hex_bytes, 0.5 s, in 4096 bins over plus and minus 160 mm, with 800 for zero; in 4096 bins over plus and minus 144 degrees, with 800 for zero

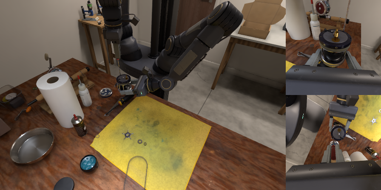R -111 352 634, 2 100 -1, -2 -1 -100, 11. L -89 522 606, -91 34 25, 27 1 96, 69. Base. Camera 594, 0 69 73, 100 0 0

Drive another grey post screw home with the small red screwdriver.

7E681F8028027FFB96FFF80080080080080080075D800800800
